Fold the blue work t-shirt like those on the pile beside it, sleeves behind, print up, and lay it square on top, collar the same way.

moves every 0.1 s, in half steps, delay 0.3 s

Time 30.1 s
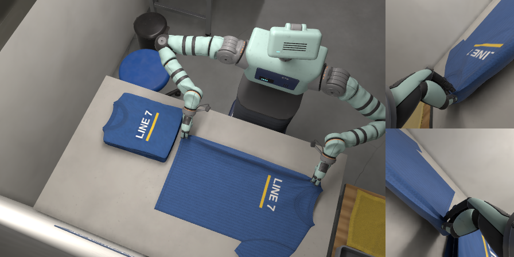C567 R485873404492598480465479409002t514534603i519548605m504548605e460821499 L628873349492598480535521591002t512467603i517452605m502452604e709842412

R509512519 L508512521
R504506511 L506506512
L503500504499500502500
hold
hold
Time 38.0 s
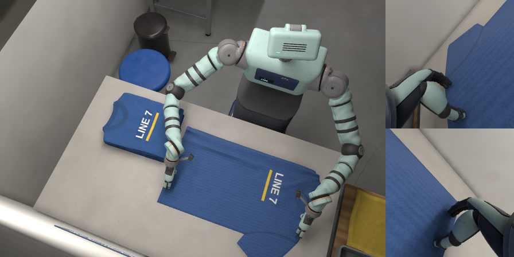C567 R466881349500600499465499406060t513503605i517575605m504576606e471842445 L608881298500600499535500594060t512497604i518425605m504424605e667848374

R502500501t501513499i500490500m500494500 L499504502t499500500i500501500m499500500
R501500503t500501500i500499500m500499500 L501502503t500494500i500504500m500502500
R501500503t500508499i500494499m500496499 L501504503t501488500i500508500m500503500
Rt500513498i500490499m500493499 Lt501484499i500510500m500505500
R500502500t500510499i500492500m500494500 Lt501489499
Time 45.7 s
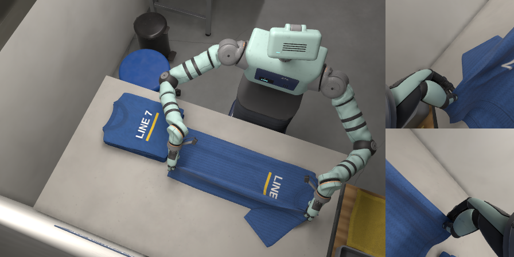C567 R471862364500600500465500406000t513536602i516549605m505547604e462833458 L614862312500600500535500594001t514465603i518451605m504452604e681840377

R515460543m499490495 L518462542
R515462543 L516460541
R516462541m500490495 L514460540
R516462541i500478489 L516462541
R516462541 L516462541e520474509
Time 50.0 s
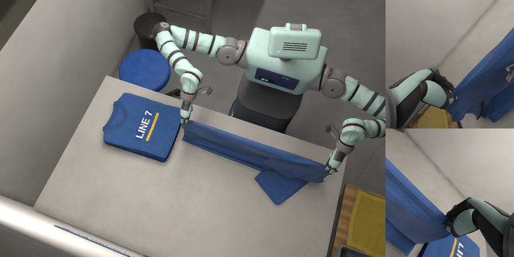C567 R485830400500600501464501407000t514536602i518549605m504547605e458799486 L628830347501600501536499593001t514465603i518451605m504452604e703812389

R487538467503500499500 L488538465503500499500
R486540465503500499500 L488540465503500499500
R486540465503500499500 L486540465503500499500
R486540465505500498500 L486540465504500497500
R486540465505500498500 L488538465505500498500e466542482
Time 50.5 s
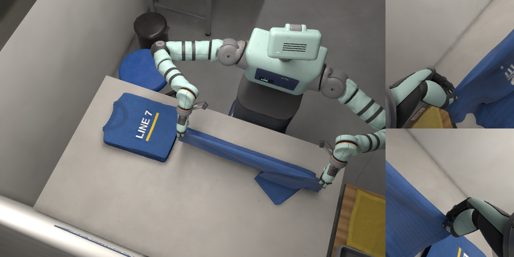C567 R481841390501600503464503407000t514536602i518549605m504547605e456813475 L624841337501600503535497593001t514466603i518451605m504452604e697822383

R486540465505500498500 L488538465505500498500
R487540467505500498500 L488540465505500498500i498521490
R487540467505500498500 L488540465505500498500
R488540465505500498500 L486540465505500498500
R488540465505500498500 L486540465505500498500
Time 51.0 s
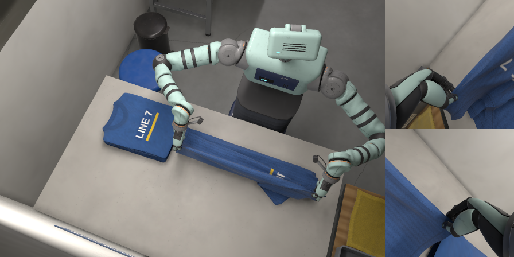C567 R477853379503600509464509407000t514536602i518549605m504547605e458823465 L620853326504600508536491593001t514466603i518452605m504452604e688832378

R486540465505500498500 L488540465506500496500
R486538465505500498500 L488538465506500496500
R485538466508500497500 L486538465506500496500
R486536465508500497500 L487536463506500496500
R487534463507502499500 L487536463507500499500
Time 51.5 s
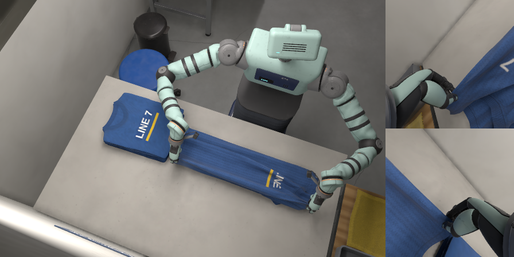C567 R473865369506599515465516408000t514536603i518549605m504547605e462830455 L616865316506599515535483592001t514466603i518452605m504452604e678838374

R487530467505502498500 L487530467505500498500
R489524473505500498500 L489524473505500498500
R492516479 L492516479504498497500
R495512487502500501500 L495510487501500498500
R498504495 L497504496500500500500
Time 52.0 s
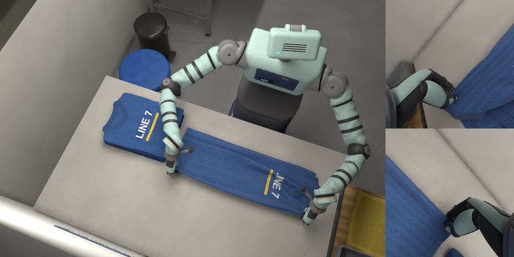C567 R469876359509597523465524410000t514536603i518549605m504547605e468834444 L613876306509597523535476591001t514466603i518452605m504453604e667840370

R500498500500500500500
L501496503
hold
hold
hold
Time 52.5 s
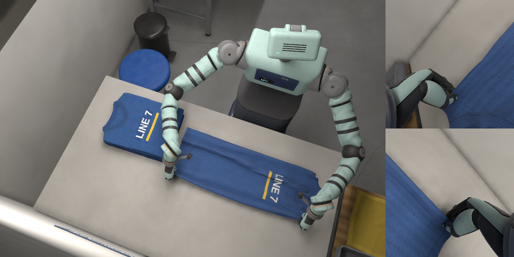C567 R468878356509597524465526410000t514536603i518549605m504547605e470835441 L611878304509597524534474590001t514466603i518452605m504453604e664841369

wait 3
R500496500 L500496500
R499496497 L500498496
R498498495 L498498495
R497498492 L497498492
R496496489 L496498489
R496496489 L494498488
R498498490 L494496490
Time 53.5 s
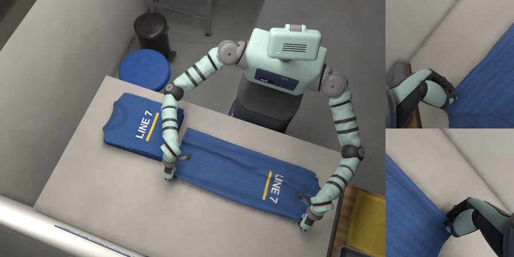C567 R468879355509597524465526410000t514536603i518549605m504547605e471835440 L611878302509597524534474590001t514466603i518452605m504453604e663840368

R499498493 L497496492
R498498495 L498498495
R500496496 L497498496
R501496498
hold
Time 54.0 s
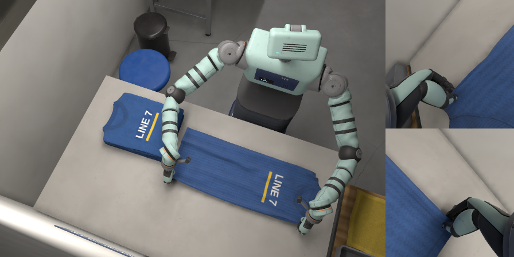C567 R467879352509597524465526410000t514536603i518549605m504547605e473834436 L610879299509597524534474590001t514466603i518452605m504453604e659839367

hold
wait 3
L503494504
hold
L501496503
hold
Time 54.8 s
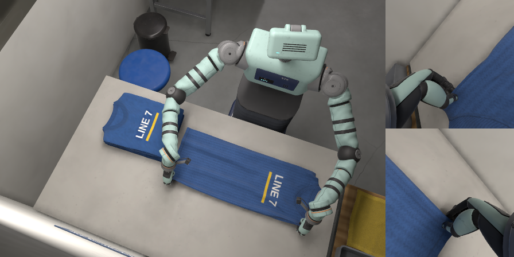C567 R467879351509597524465526410000t514536603i518549605m504547605e473834436 L609879298509597524534474590001t514466603i518452605m504453604e659839367

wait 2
Lt503471484
Rt502520490i499485493m500496497 Lt502478489i499515493m500504498
Rt500497500i499504500m500511501 Lt500502499i500495500m500489501
Rt499473502i499523501m500523501 Lt499526502i500476501m500476502
Rt499466502i499527501m500527501 Lt499533501i499472500m500478501
Rt499468501i499525500m500520500 Lt499531500i499475499m500482500
Rt500484499i500512499 Lt500516499i499489499m500489499
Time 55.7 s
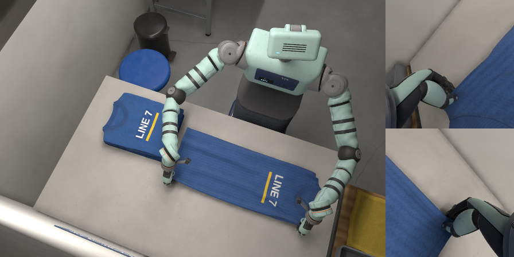C567 R467879351509597524465526410011t514532603i518554605m504557605e473834436 L609879298509597524534474590013t514470603i518446605m503443605e659839367

Ri500504499 Lt500505500i500497500
Rt500499500 Lm500497500
hold
hold
hold
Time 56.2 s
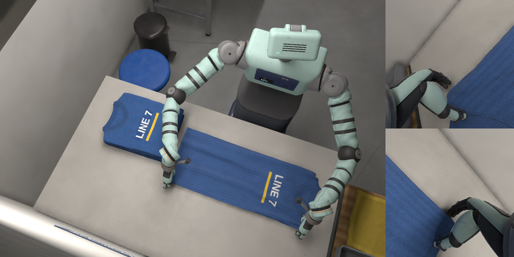C567 R467879351509597524465526410062t513502604i518577605m504577605e473834436 L609879298509597524534474590063t513498605i518423605m503423605e659839367

R501480503498498499500t500499500m500501500 L499482502499500502500t500502500i500498500m500498500
R501464503496498500500t500496500i500504500m500504500 L499464502496500503500t500504500i500496500m500496500
R501450503493500501500 L499450502495500502500
R501442503492500503500 L498442504492500503500i500498500m500498500
R505442498489496504500 L489436515489498504500
R508444493488490506500 L474438527489492504500
R510450487488482503500 L455442545489486504500
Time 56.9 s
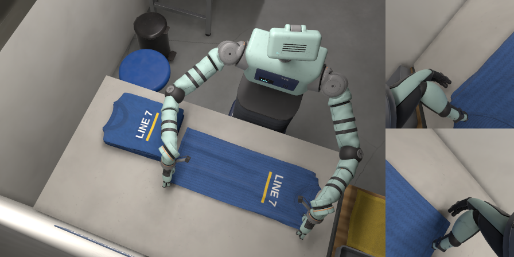C567 R467871351509597521466522409069t513498604i518580605m504580605e471831438 L609871298508597521535477591069t513502605i518420605m503420605e661836366

R512460484488478503500 L437450559488482506500
R514474484489476504500 L431464562489480504500
R514482484492476503500 L431478562493480501500e459506494
R513490486494478499500 L432488559495480502500
R514496489494478499500 L435494558495480502500
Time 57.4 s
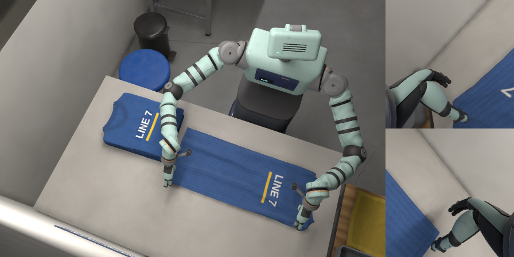C567 R469859347503599511479511403070t513498604i518581605m504580605e470828437 L597856308502599510524489596070t513502605i518419605m503419605e660834365

R514498489496478500500 L438498557497480501500
R512496488496480500500 L436498556497480501500
R512496488496480500500 L436498556497478501500
R514496489496478500500 L435498558497478501500
R514496489496478500500 L435498558497478501500
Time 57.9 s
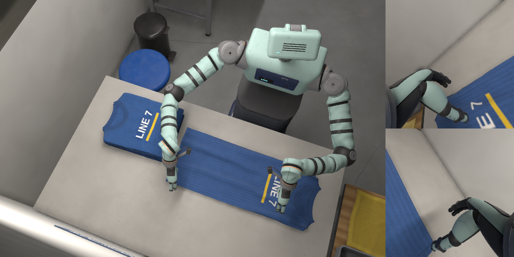C567 R472858343500600506500506400070t513498604i518581605m504580605e472829435 L579855323500600506506494600070t513502605i518419605m503419605e647834364

R513496491496478500500 L434498560497478501500e430454494
R513496491496478500500 L432496559498476499500e429422491
R513496491498478499500 L432496559498476499500e421410498
R513496491498478499500 L434498560497476501500e415412511
R513496491498478499500 L434500560499474502500e408416525
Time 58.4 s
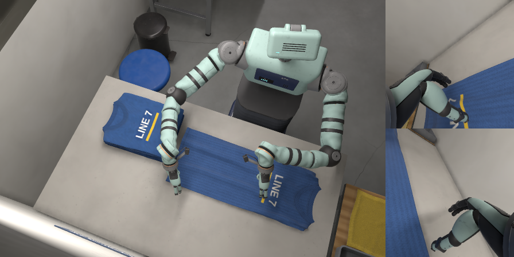C567 R475857339500600502521502402070t513498604i518581605m504580605e475829432 L560856339500600502485498599070t513502605i518419605m503419605e628823362

R515496492498478499500 L432500561500474500500e401424542
R514496493497478501500 L432500561500476500500e398420558
R514496493497480501500 L441500554502478501500e407426567
R511496496500484500500 L450498545499480502500e423454565
R511494496500488500500 L462498533499486502500e442482552
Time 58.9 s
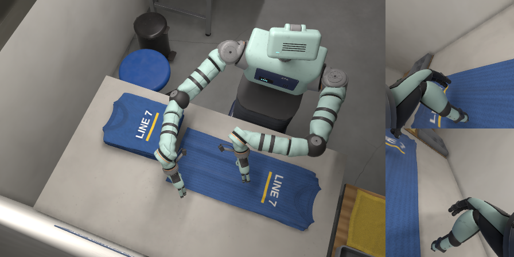C567 R478857336501600500541500409070t513498604i518581605m504580605e479828426 L540857355501600500461500592070t513502605i518419605m503419605e602799370

R510496498500490500500 L475498524501490503500e460492539
L490498513
L499498506
L503498504500500500500
hold
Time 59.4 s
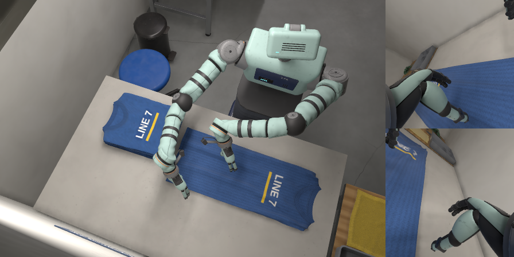C567 R480858334501600500553499415070t513498604i518581605m504580605e481826423 L529857364500600500448500585070t513502605i518419605m503419605e588791383

L502496501
hold
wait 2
L506496501
R505496503 L506498501
hold
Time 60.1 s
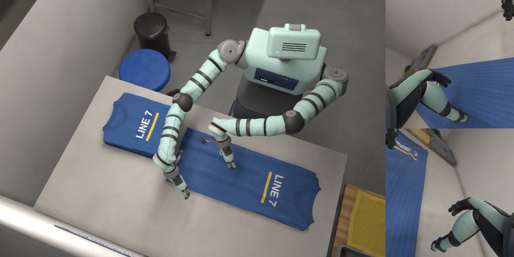C567 R480858334501600500553499415070t513498604i518581605m504580605e481826423 L528857364500600500448500585070t513502605i518419605m503419605e588791383

hold
hold
B499498503
B496494512
B492487524
B488479536
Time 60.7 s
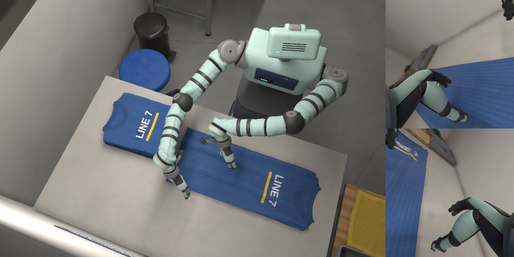C567 R481858334501600500553499415070t513498604i518581605m504580605e481827423 L529858364500600500448500585070t513502605i518419605m503419605e588791383

B484472548
B481467557
B479463565
R501496503 B477459571
B476457574
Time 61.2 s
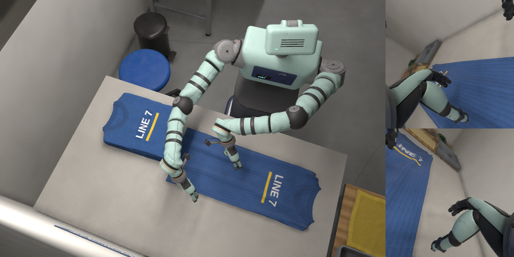C567 R492857330501600500563499423070t513498604i518581605m504580605e481827417 L536857366500600500437500578070t513502605i518419605m503419605e593791394

B476456575
B477457574
B478459571
B480463565
B482468557
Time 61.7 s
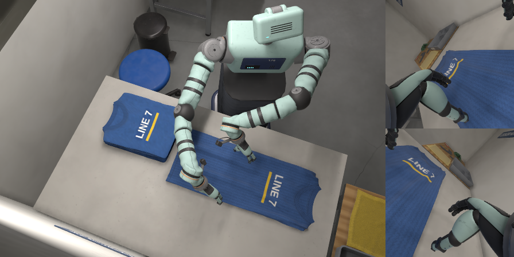C567 R517857326501600500582499443070t513498604i518581605m504580605e484826407 L550857373500600500418500558070t513502605i518419605m503419605e597791415

B484473548
B488479537
B492486524
B496493511
hold
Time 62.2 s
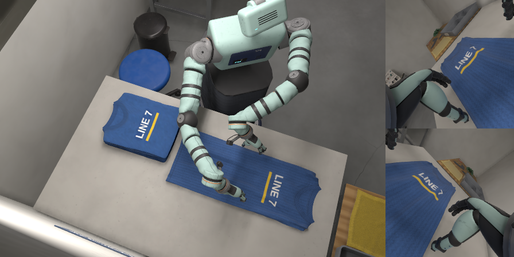C567 R538857328501600500593499462070t513498604i518581605m504580605e488826400 L560858380500600500408500538070t513502605i518419605m503419605e597791431

hold
hold
hold
hold
hold
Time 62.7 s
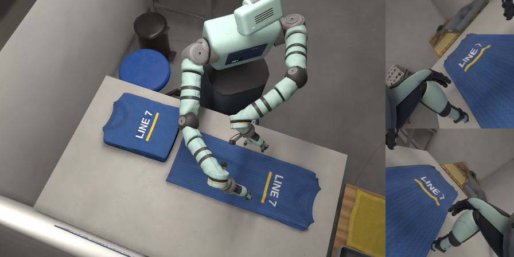C567 R541858328501600500594500465070t513498604i518581605m504580605e488826399 L561858381500600500407500535070t513502605i518419605m503419605e597791433

hold
hold
R501504503 L501504503
R498514504 L499514502
R498522504 L500524500
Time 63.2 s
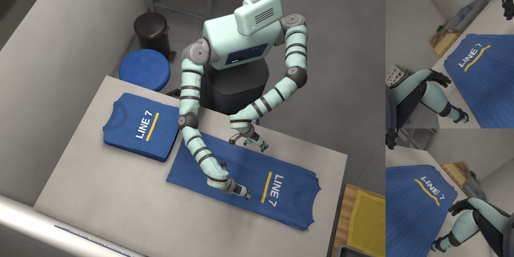C567 R541857328501600500594499465070t513498604i518581605m504580605e487826399 L561857381500600500407500536070t513502605i518419605m503419605e596791433

R497530501 L498532499
R498540499 L498540499
R498546499499502502500 L498546499
R497542501 L498542499
R498534504 L498534499
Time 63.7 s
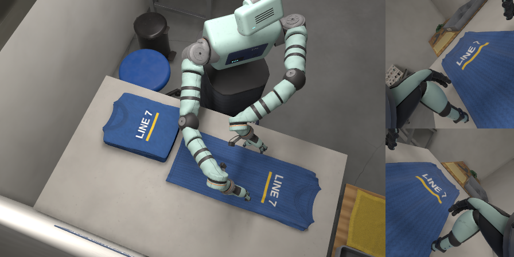C567 R540864328501600500594499465070t513498604i518581605m504580605e488830400 L560864381500600500407500536070t513502605i518419605m503419605e595797432

R499524502 L500524500
R499516502 L499518502
hold
L501500503
R500496504
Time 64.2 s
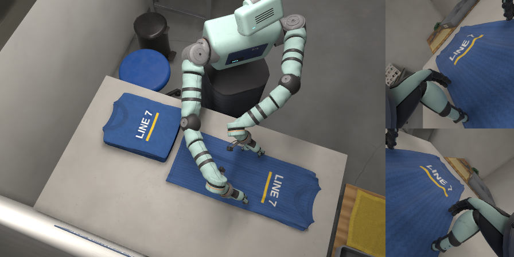C567 R540875327500600500593500464070t513498604i518581605m504580605e490833401 L560875380500600500407500536070t513502605i518419605m503419605e592804432

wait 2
R502498505 L503498504
R502500505 L503502504
R500502504 L501504503
R500502504 L501502503
R500502504 L501502503
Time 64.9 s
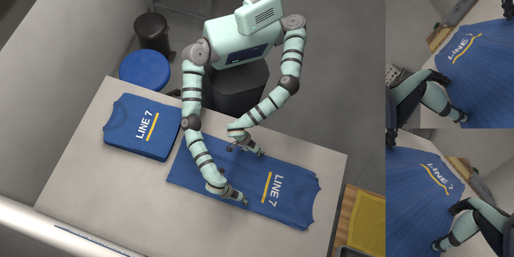C567 R540876327500600500593500464070t513498604i518581605m504580605e490833401 L560876380500600500407500536070t513502605i518419605m503419605e592805432

R500502504
L501500503
R500498504 L503500504
R500500504 L503500504
L501500503
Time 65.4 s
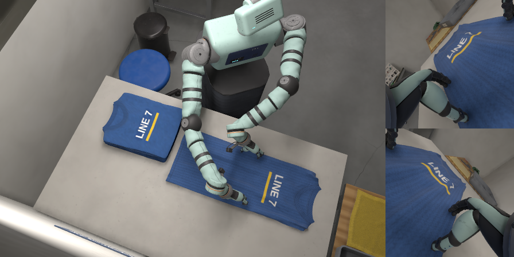C567 R540878327500600500593500464070t513498604i518581605m504580605e491834401 L560877379500600500407500536070t513502605i518419605m503419605e592806432

R502498505 L501500503t500498500i500502500m500501500
R502500505 L501500503t500493501i500505501m500503500
R500500504 L501502503t500491501i500506501m500504500
R500498504 L502502505
R500498504 L502504505t500498500i500501500m500501500
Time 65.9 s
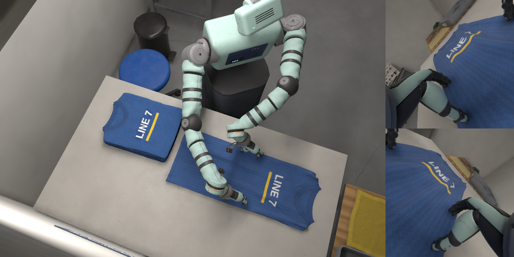C567 R540879327500600500593500464070t513498604i518581605m504580605e491834401 L560878379500600500407500536068t513501605i518420605m503420605e592807432

R500500504t500503500i500497500m500498500 L501504503t500499500i500501500m500501500
R500500504t500506501i500496501m500499500 L501504503t500494500i500504500m500503500
R500500504t500502500i500498500m500498500 L501502503t500492500i500505500
R502502505 L503502504m500503500
R502502505 L503502504t500498499i500502499
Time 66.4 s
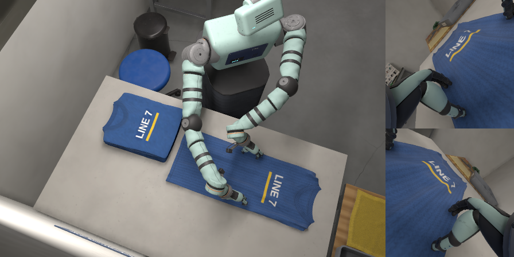C567 R540880327500600500593500464068t513499604i518579605m504580605e491835401 L560880379500600500407500536057t513494606i518425606m503423605e591808432

R500502504 L501502503t500502499i500500499m500502500
R500502504 L501502503t500502499i500501499m500503500
Lt500500499i500503500m500505500
R503498504 L503500504
R503500504 L501502503i500502500m500504500
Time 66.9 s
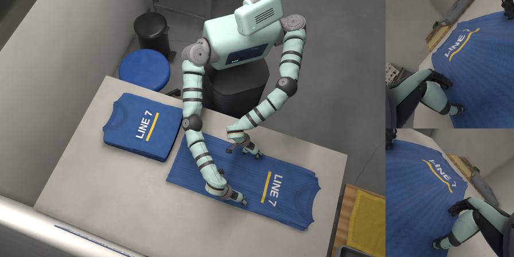C567 R539881327500600500593500464065t513500604i518578605m504579605e492835401 L560882379500600500407500536048t513489605i518429605m503426605e591809432

R500500504 L501502503m500504500
R500500504 Li500501500
R500502504 L501504503
R500502504
Rt500501500
